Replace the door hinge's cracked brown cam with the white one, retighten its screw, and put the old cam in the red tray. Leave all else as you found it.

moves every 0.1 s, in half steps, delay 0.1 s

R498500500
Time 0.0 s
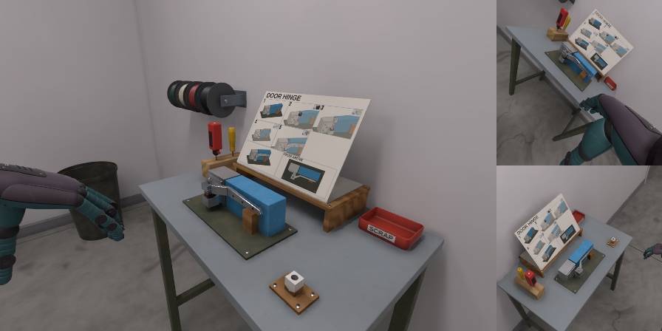C521 R440556315500600500562500578096t515488623i521606624m504606625r487607622l472604602e378430296

B503498498
B511493494
B521487488
B532480483
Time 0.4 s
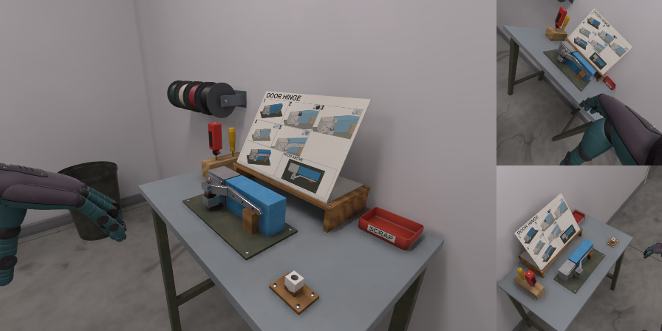C521 R442555315500600500563500577096t515488623i521606624m504606625r487607622l472604602e380430296

B541474478
B548469474
B552466471
B554464470
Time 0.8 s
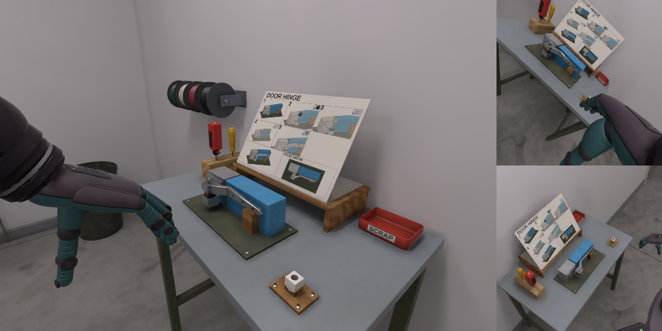C521 R462556314500600500568500573096t515488623i521606624m504606625r487607622l472604602e396430299

B555464470
B553466471
B549469473
B542473476
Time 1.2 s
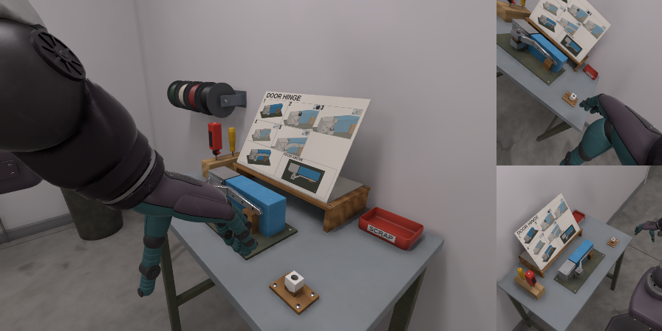C521 R488556310500600500575500567096t515488623i521606624m504606625r487607622l472604602e420430302

B535478480
R494496501 B525484486
B515491492
hold
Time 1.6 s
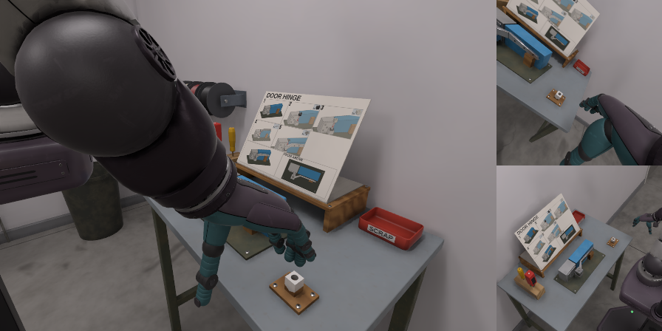C521 R502556307500600500578500563096t515488623i521606624m504606625r487607622l472604602e436430302

hold
hold
hold
hold
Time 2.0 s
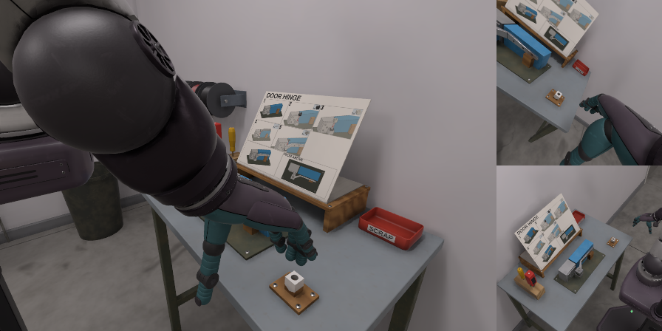C521 R502555307500600500578500562096t515488623i521606624m504606625r487607622l472604602e437430302

hold
hold
hold
R498502502
R498512502e500512500
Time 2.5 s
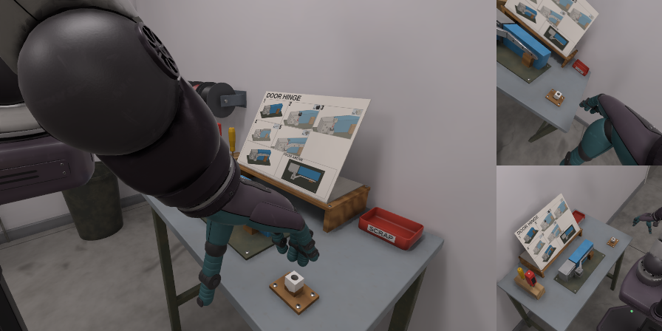C521 R502556307500600500578500563096t515488623i521606624m504606625r487607622l472604602e437430302

R498528502e500528500
R498546500e500546498
R498560500e503558494
R500562500e503560494
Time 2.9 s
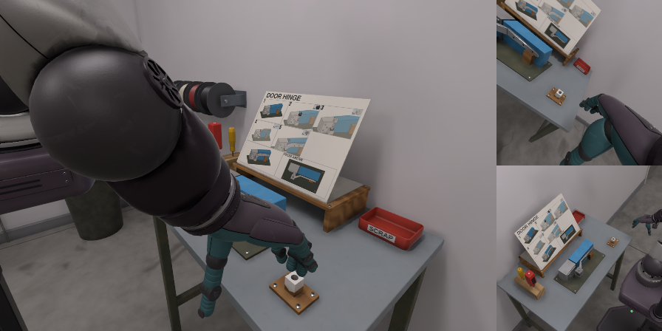C521 R502561307500600500578500563096t515488623i521606624m504606625r487607622l472604602e437434302

R500560500e502558496
R500556500e500556498
R498554502e500554500
R498552502e500552500
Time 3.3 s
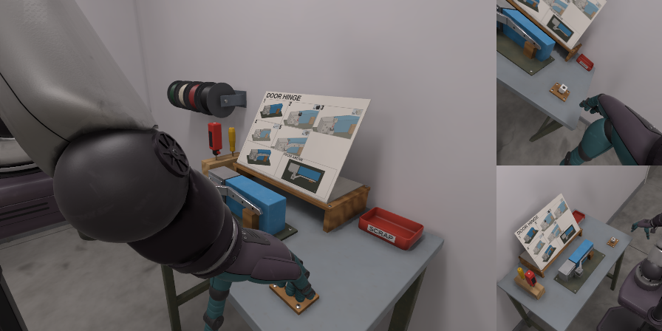C521 R502571307500600500578500563096t515488623i521606624m504606625r487607622l472604602e438444301

R498548502e498550502
R498542500e497546506
R498528500e495536510
hold
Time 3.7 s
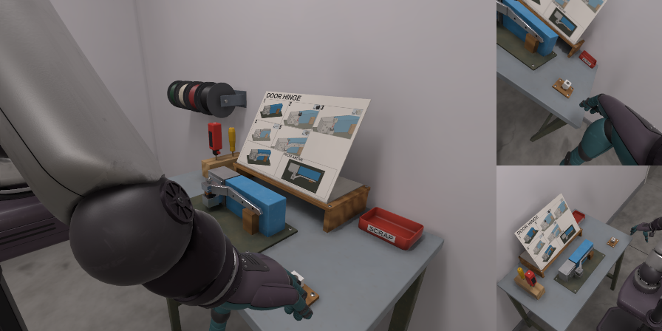C521 R502579307500600500578500563096t515488623i521606624m504606625r487607622l472604602e438453301

R498504502
hold
hold
hold
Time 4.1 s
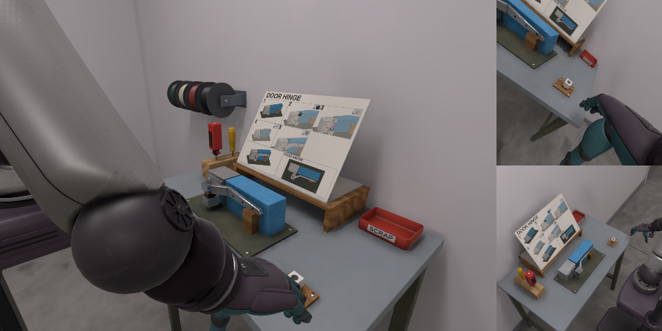C521 R502580307500600500578500563096t515488623i521606624m504606625r487607622l472604602e437455302

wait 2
Rr500499500
Ri501500500m501500500r500480501l501492504
Ri502500500m502500500r501448487l503463506
Ri502500500r502438457l507439486
Rr502460447l506448460
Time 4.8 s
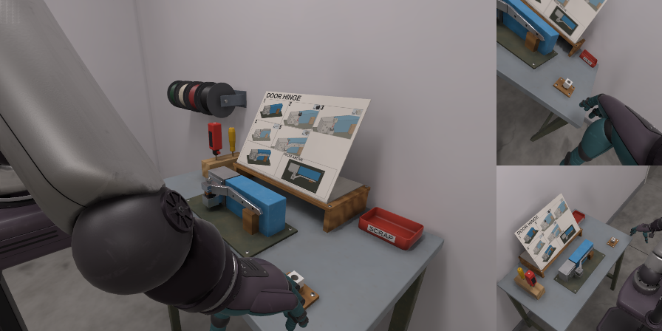C521 R502580307500600500578500563096t515488623i522605624m505606625r488580621l473590608e437455302

Rl504475456
Rr501499488l500497475
Rr500500498l501500492
R498498504t500505501i500493501m500494500r500500497l500500495
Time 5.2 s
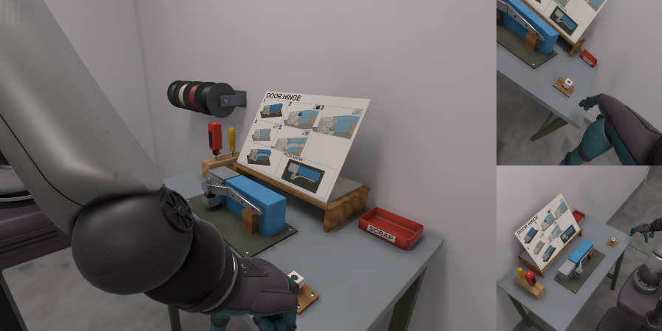C521 R502580307500600500578500563096t515488623i523606624m506606625r490540569l478539565e437455302

R494492525500500502500t500512501i500485501m500488500l500500496
R491486551500498504500t500513501i501486501m500488500
R484476586501498506500t500513500i501489500m500488500
R478470610501496508500t500511500i500496500m500489500
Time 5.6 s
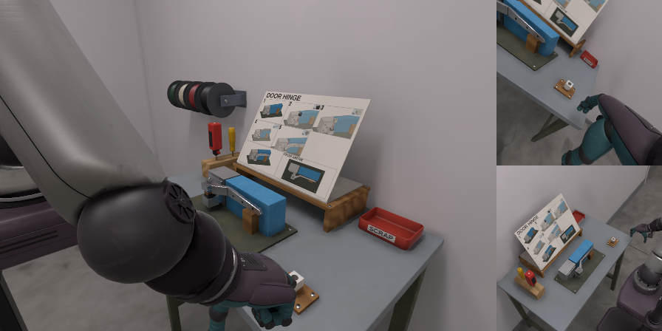C521 R501580310499600500578501563080t515499624i523592626m506596625r490540566l478539560e437454304

R475464627501498510500t500506500i500496500m501495500
R474462635501496510500t500501500i500501500m501500500
R472462637501496510500t500507500i500496500m500497500r500500499l501500499
R472462639501496510500t500501500i500498500m500497500r501500500l501500500
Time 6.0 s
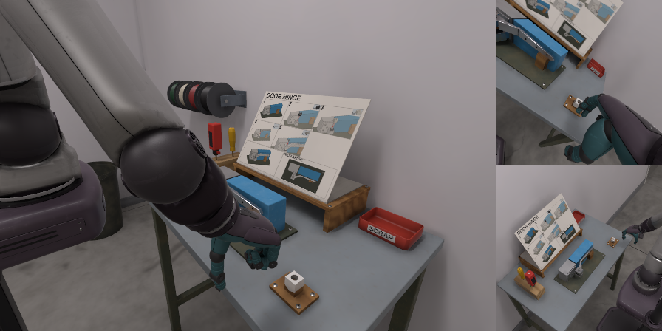C521 R498574330494600501577504564064t515508624i524587626m507587625r490540566l478539560e435447315

R472462637503496510500t500509500i500496500m500495500r500500499l500500499
R472462637503496510500t500498500i500499500m500499500r500500501l500500501
R472462637503496512500l500500501
R472462637501496512500i500501500m500501500l501500500
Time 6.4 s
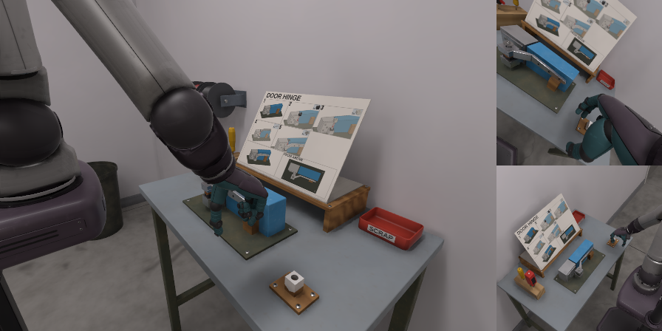C521 R493568353488599501575508566054t515514624i524583626m506583625r490540566l479539559e432442328

R474462637501498510500
R474462637501498510500
R472462637503498510500
R472460637503496510500
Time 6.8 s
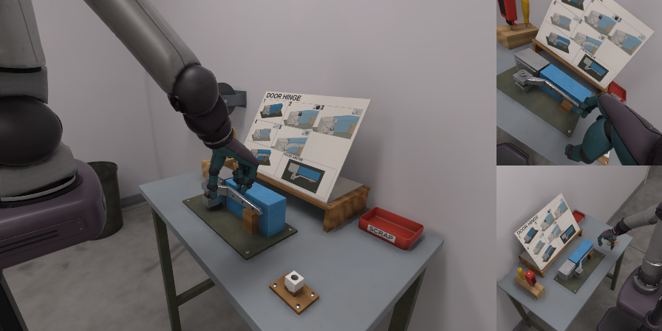C521 R488562376482598501573513567059t515510624i524584626m506584625r490540567l479539560e427439340

R472460635503496510500
R472462635503496512500
R474462637503498512500
R474462637503498512500
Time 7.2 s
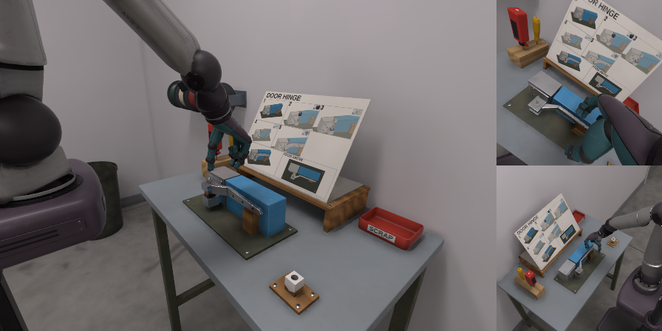C521 R484555399476597501570516569059t515509624i524584626m506584625r490540567l479539560e425438347

R474462637503498510500
R472462635503498510500
R474462635503498510500
R472460635503498510500
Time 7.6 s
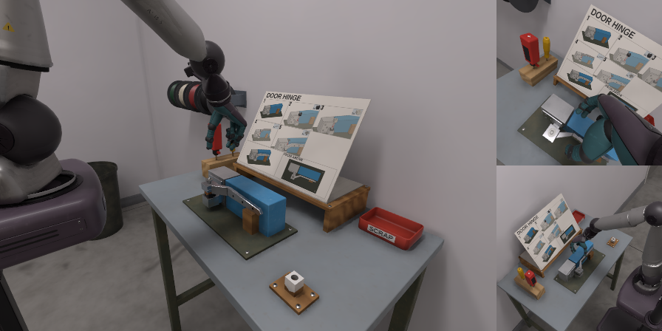C521 R479549422470595502568520570059t515509624i524584626m506584625r490540567l479539560e427439353

R474462635501496510500
R472462635501496510500
R472464635
R472468637502500502500
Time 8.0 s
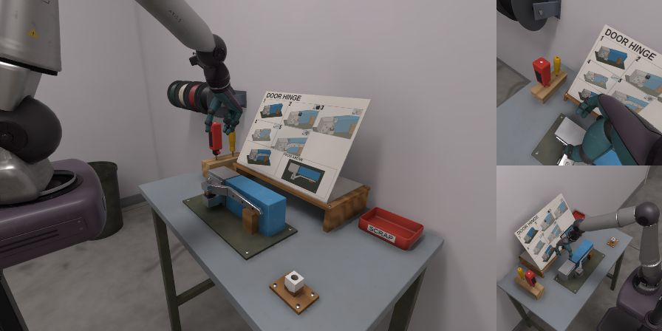C521 R475543445465593501565524572059t515509624i524584626m506584625r490540567l479539560e432441362

R470476637501504494500
R468484637501506484500
R468496631497510472500
R467504625497512464500
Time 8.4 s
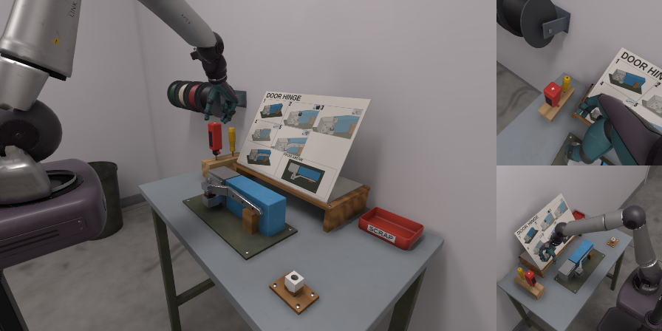C521 R470539468466594502567523571059t515509624i524584626m506584625r490540567l479539560e434445375

R470512615496514458500
R473514603496514456500
R477512582497512462500
R481508562499508470500
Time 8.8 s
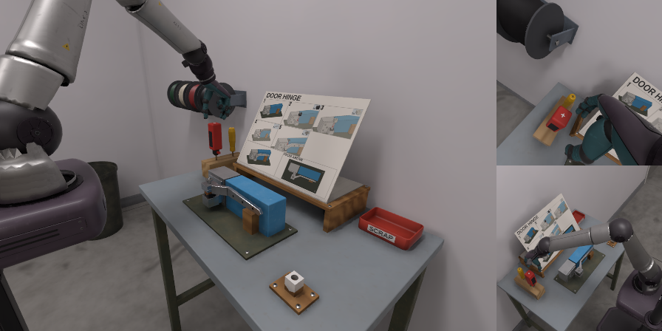C521 R466541488487599500575510565059t515509624i524584626m506584625r490540567l479539560e424450392

R491502535500504482500
R497500514501502490500
hold
hold
